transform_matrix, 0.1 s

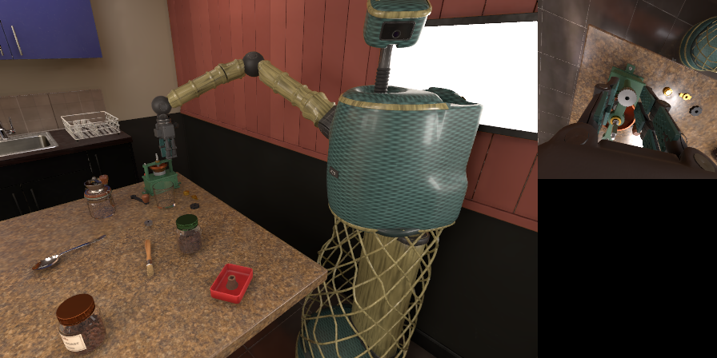R 772 -578 169, 0 0 -100, -47 88 0, 37. Base. Camera 729 839 637, -29 -86 -41, -95 32 0
matrix: -0.885 -0.466 0.005 0.772 -0.466 0.885 0.004 -0.578 -0.006 0.002 -1.000 0.169; gripper: 0.037
base: 0.000 0.000 0.000

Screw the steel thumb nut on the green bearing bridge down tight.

matrix: -0.845 -0.535 0.004 0.772 -0.535 0.845 0.005 -0.578 -0.006 0.002 -1.000 0.169; gripper: 0.042
base: 0.000 0.000 0.001
